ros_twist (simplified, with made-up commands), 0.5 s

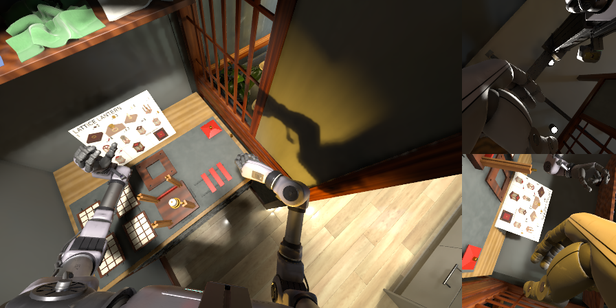R 440 -29 353, 85 21 -49, -22 97 4, 26, tips 15 27 125, 22 67 125, 5 68 125, -11 41 66, -27 38 60. L 360 430 483, 57 -62 54, 64 -8 -76, 50, tips 15 -14 124, 23 -79 125, 5 -79 125, -11 -40 66, -27 -38 59. Base. Camera 215 7 949, 36 5 -93, 13 -99 0

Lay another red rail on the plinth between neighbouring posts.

right_twist: {linear: {x: 0.000, y: 0.000, z: 0.000}, angular: {x: 0.00, y: 0.00, z: 0.00}}
right_gripper: {position: 0.026}
right_thumb: {thumb_x: 0.000, thumb_y: 0.000, thumb_z: 0.000}
right_index: {index_x: 0.000, index_y: 0.000, index_z: 0.000}
right_middle: {middle_x: 0.000, middle_y: 0.000, middle_z: 0.000}
right_ring: {ring_x: 0.000, ring_y: 0.000, ring_z: 0.000}
right_little: {little_x: 0.000, little_y: 0.000, little_z: 0.000}
left_twist: {linear: {x: 0.002, y: 0.004, z: 0.005}, angular: {x: -0.10, y: -0.05, z: 0.04}}
left_gripper: {position: 0.050}
left_thumb: {thumb_x: 0.000, thumb_y: 0.000, thumb_z: 0.000}
left_index: {index_x: 0.000, index_y: 0.000, index_z: 0.000}
left_middle: {middle_x: 0.000, middle_y: 0.000, middle_z: 0.000}
left_ring: {ring_x: 0.000, ring_y: 0.000, ring_z: 0.000}
left_little: {little_x: 0.000, little_y: 0.000, little_z: 0.000}
cmd_vel: {linear: {x: 0.000, y: 0.000}, angular: {z: 0.000}}
